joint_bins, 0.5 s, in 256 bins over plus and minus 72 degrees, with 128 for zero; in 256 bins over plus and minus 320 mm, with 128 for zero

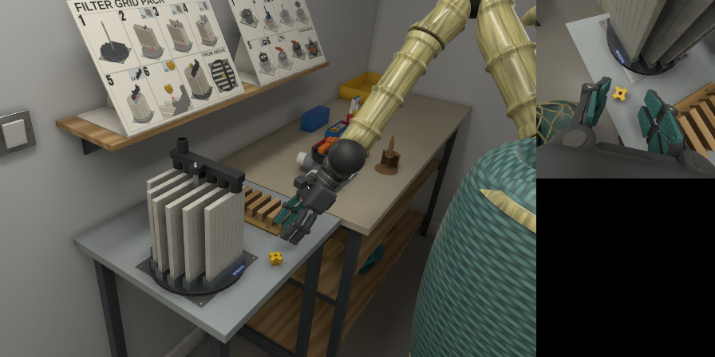R joints 136 16 42 134 -124 -16 -106, 535 96 105, 23 50 -83, 91 -43 0, 56. Torso joints 620. Camera -89 699 734, 66 -56 -49, -62 -78 6

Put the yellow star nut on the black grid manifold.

122 130 131 131 122 119 134 128 128
